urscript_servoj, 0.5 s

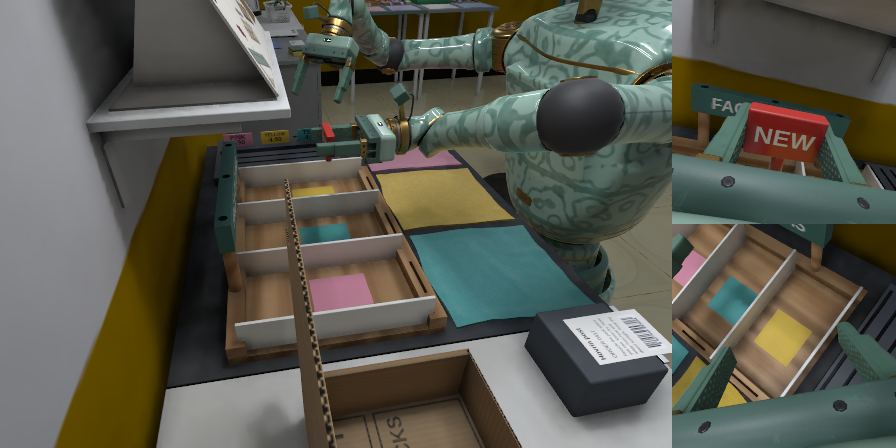R joints 92 37 -48 96 110 -105 40, 636 -147 241, 43 44 -79, 71 -71 -1, 100. L joints 119 24 -117 111 30 -99 145, 673 74 224, 100 -5 1, -5 -100 0, 59. Torso joints 189. Base. Camera 800 751 522, -18 -80 -57, -97 23 -1
servoj([1.6113, 0.6386, -0.8298, 1.6778, 1.9174, -1.8380, 0.6946]) # right
rq_move(24) # right
servoj([2.0730, 0.4119, -2.0417, 1.9443, 0.5251, -1.7260, 2.5290]) # left
rq_move(118) # left
set_torso([0.189])
set_base([0.000, 0.000, 0.0000])

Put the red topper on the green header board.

servoj([1.6143, 0.6390, -0.8296, 1.6782, 1.9202, -1.8398, 0.6960]) # right
servoj([2.0880, 0.3371, -2.0806, 1.6789, 0.4389, -1.4653, 2.4603]) # left
rq_move(141) # left
set_torso([0.188])
